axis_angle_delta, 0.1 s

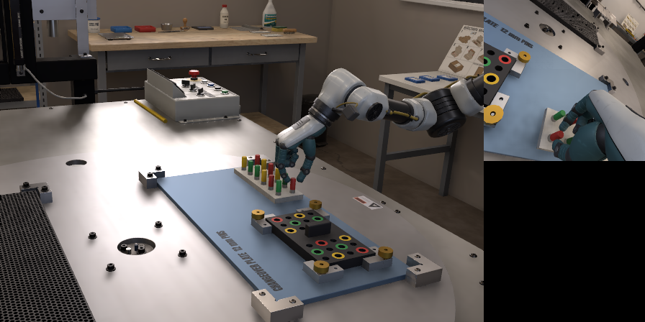R 491 -533 59, 0 0 -100, 86 -51 0, 6, tips 15 31 123, 16 60 124, 7 44 74, -10 40 65, -22 39 59. Base. Camera 1425 316 533, -64 -70 -33, -75 67 4

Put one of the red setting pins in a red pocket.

position: 0.0 0.0 -0.5; rotation: -0.54 -0.79 -0.29 0.2; gripper: 0.9; thumb: 0.0 -0.2 0.1; index: 0.0 0.3 0.2; middle: 0.0 0.0 0.0; ring: 0.0 0.0 0.1; little: 0.0 0.0 0.1
base: 0.0 0.0 0.0
